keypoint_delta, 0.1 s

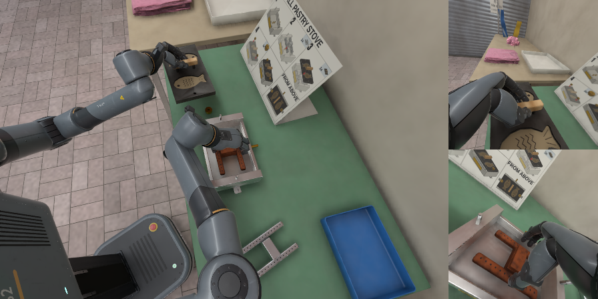R 20 660 306, 0 100 0, 97 0 24, 76, tips 16 1 123, 28 93 125, 6 93 125, -17 93 121. L -134 550 578, 68 70 23, 32 0 -95, 11, tips 18 -34 123, 25 -62 125, 6 -61 125, -13 -53 120. Base. Camera 723, 1 91 41, 100 -1 0

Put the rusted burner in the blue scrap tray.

R500509498495500500504499502t500500500i500500500m500500500r500500500 L499496498496501512503500491t509456472i498530486m500518491r500503499 B500500500
